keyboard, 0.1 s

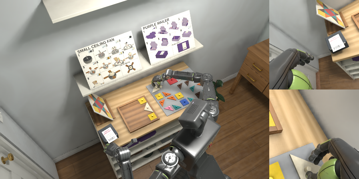R 116 1524 1224, 1 100 -1, -87 1 49, 22, tips 15 29 124, 24 66 125, 7 66 125, -10 40 66, -21 39 60. L -179 1276 508, 1 100 0, 72 -1 -70, 96, tips 15 12 123, 21 -106 124, 4 -106 125, -13 -107 122, -28 -104 102. Base. Camera 2400, -4 79 62, 100 5 0

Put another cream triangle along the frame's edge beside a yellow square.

-
